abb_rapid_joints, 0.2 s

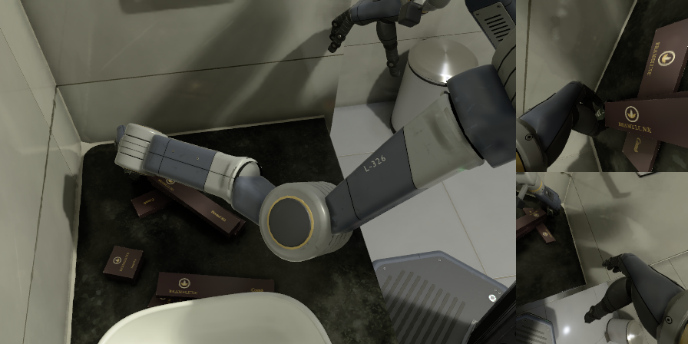R joints -91 27 49 122 -43 -101 16, 363 -5 233, 0 0 -100, 100 0 0, 96, tips 15 -12 123, 21 106 124, 4 106 125, -13 107 122, -28 104 102. L joints 37 50 -60 38 77 -40 -89, 665 305 20, 35 23 -91, -54 84 0, 8, tips 15 -31 124, 16 -64 125, 6 -44 70, -10 -40 62, -21 -39 55. Torso joints 631. Camera 102 656 799, 36 -49 -79, -81 -59 -1
T_ROB_R: MoveAbsJ [-90.8,26.7,49.3,122.0,-43.1,-101.1,15.6], vmax, fine, tool0;
T_ROB_R: g_MoveTo 96.0;
T_ROB_R: Set_thumb [14.9,-12.0,123.1];
T_ROB_R: Set_index [21.1,105.6,124.2];
T_ROB_R: Set_middle [3.9,106.3,125.3];
T_ROB_R: Set_ring [-12.6,106.7,121.6];
T_ROB_R: Set_little [-28.2,104.3,102.2];
T_ROB_L: MoveAbsJ [37.1,49.6,-60.0,38.2,77.2,-40.0,-88.7], vmax, fine, tool0;
T_ROB_L: g_MoveTo 7.7;
T_ROB_L: Set_thumb [14.9,-31.2,123.8];
T_ROB_L: Set_index [15.8,-64.2,124.8];
T_ROB_L: Set_middle [6.5,-43.6,70.0];
T_ROB_L: Set_ring [-9.7,-39.9,61.6];
T_ROB_L: Set_little [-20.6,-39.1,55.2];
Set_torso [630.7];

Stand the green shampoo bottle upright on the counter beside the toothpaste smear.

T_ROB_R: MoveAbsJ [-90.7,27.0,49.1,122.1,-43.3,-101.2,15.4], vmax, fine, tool0;
T_ROB_L: MoveAbsJ [40.0,51.0,-63.5,43.4,75.7,-41.5,-83.1], vmax, fine, tool0;
T_ROB_L: g_MoveTo 0.0;
T_ROB_L: Set_thumb [16.5,-44.1,119.8];
T_ROB_L: Set_index [17.4,-52.0,121.1];
T_ROB_L: Set_middle [6.5,-43.6,67.0];
T_ROB_L: Set_ring [-9.7,-39.9,58.6];
T_ROB_L: Set_little [-20.3,-39.1,54.0];
Set_torso [629.5];
